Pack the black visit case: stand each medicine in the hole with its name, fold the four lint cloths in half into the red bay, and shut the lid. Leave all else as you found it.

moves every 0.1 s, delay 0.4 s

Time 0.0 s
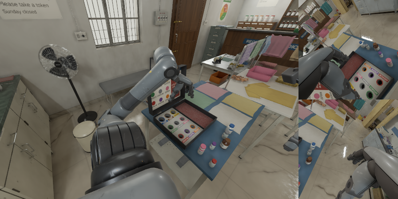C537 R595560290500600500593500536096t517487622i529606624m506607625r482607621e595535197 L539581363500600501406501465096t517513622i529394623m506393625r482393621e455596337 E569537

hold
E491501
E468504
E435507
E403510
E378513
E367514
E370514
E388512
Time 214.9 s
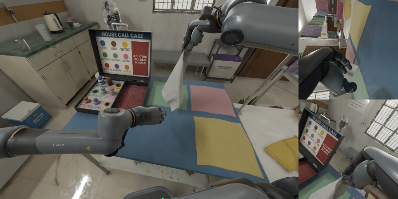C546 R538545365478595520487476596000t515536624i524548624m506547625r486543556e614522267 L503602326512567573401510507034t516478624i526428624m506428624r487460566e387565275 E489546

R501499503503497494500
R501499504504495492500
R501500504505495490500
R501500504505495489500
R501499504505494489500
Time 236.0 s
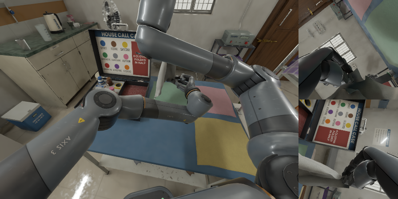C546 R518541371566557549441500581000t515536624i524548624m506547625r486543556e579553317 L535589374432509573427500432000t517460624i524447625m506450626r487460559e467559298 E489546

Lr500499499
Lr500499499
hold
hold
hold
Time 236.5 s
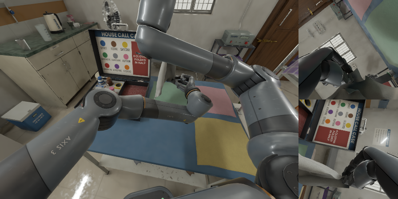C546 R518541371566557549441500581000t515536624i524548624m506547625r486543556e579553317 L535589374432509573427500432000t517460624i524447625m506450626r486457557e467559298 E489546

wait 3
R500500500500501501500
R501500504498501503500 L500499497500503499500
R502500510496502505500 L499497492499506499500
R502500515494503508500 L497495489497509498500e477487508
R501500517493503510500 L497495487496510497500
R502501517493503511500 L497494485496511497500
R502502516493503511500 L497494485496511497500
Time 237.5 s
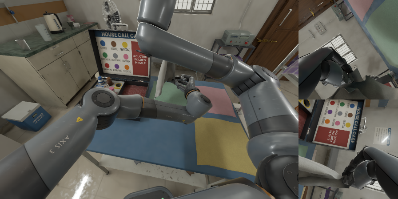C546 R518541372565560547442500581000t515536624i524548624m506547625r486543556e578553317 L535589373434510575425500434000t517460624i524447625m506450626r486457556e466558298 E489546

R502502514494503510500 L496493486494510497500
R501502512495503509500 L495493487492510497500
R501502511495502509500 L494493487492510496500
R500503510495502509500 L493493486492509496500
R500505509495503510500 L492491486491509496500
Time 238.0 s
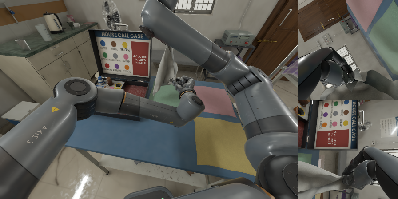C546 R519542381554577534447500585000t515536624i524548624m506547625r486543556e575555318 L534586366451519585413500451000t517460625i524447625m506450626r486457556e452553302 E489546

R501506509495503510500 L492491486491510497500
R501506508495502509500 L491491487490509497500
R500507506495502509500 L489490487489507497500e474488494
R500508504496502508500 L488489487489506497500e476485493
R500507504496502507500 L488488487488506498500e476485492
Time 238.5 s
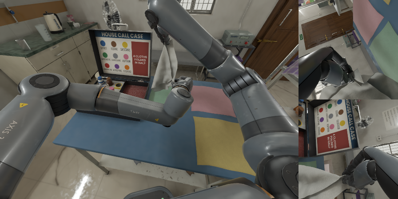C546 R519545386540589523452500588000t515537624i524548624m506547625r486543556e573556319 L531582359470535589405500468000t517460625i524447625m506450626r486457556e436549302 E489546

R500505502497501505500 L487488487488506498500
R500504501499501503500 L487489488488506498500
R499505501498501505500 L486488489487506498500
R499508501496502507500 L486487489487505498500
R500510502496502507500 L486488491488505498500
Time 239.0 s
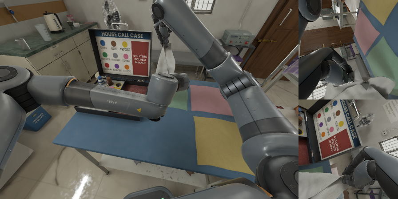C546 R518549389527595513455500589000t516537624i524548624m506547625r486543556e572559319 L525577351484555582402499482000t517460625i524447625m506450626r486457556e421542299 E489546

R500510502497501507500 L486488493488505499500
R499510501497500506500 L486487494487505500500
R499509500498500505500 L486487495487505500500
R499508499498500504500 L486487497487505500500
R499508499498500504500 L485487498486505500500
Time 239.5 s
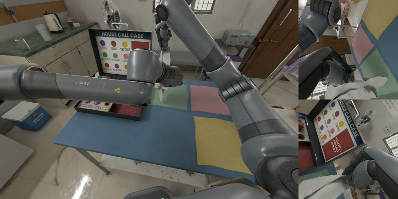C546 R518553390516598507457500590000t516537624i524548624m506547625r486543556e573562318 L518571345495572569400500493000t517460624i524447625m506450626r486457556e409534293 E489546

R499508500498500504500 L486487497486505500500
R499507500498500504500 L487488498487504500500e497494496
R499506500499500503500 L490490498490503500500
R499504500499500502500 L493493498494502500500
L497497499497501500500
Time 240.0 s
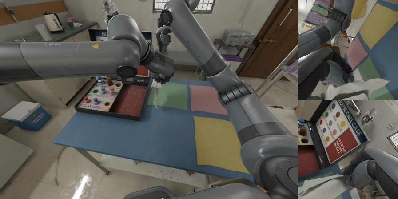C546 R517558390507600503457500590000t516537624i524548624m506548625r486543556e574567317 L510564342501587549400499503000t517460624i524447625m506450626r486457556e404526287 E489546

hold
L500500500
hold
hold
hold
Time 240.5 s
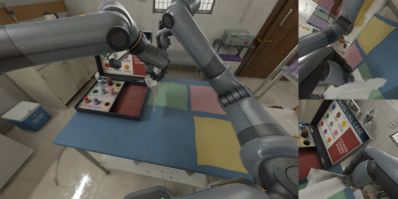C546 R516561390503600501457500590000t516537624i524548624m506548625r486543556e574569316 L506561341503593538400500508000t517460624i524447625m506450626r486457556e403526286 E489546

hold
hold
hold
hold
hold
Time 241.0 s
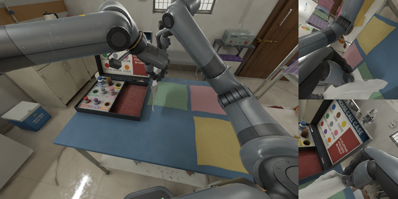C546 R516561390503600501457500590000t516537624i524548624m506548625r486543556e574569316 L506561341503593538400500508000t517460624i524447625m506450626r486457556e403526286 E489546

hold
hold
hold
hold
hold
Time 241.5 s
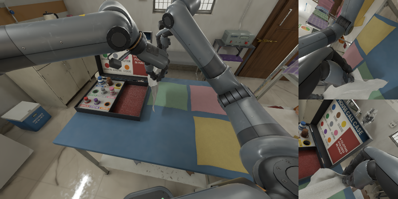C546 R516561390503600501457500590000t516537624i524548624m506548625r486543556e574569316 L506561341503593538400500508000t517460624i524447625m506450626r486457556e403526286 E489546

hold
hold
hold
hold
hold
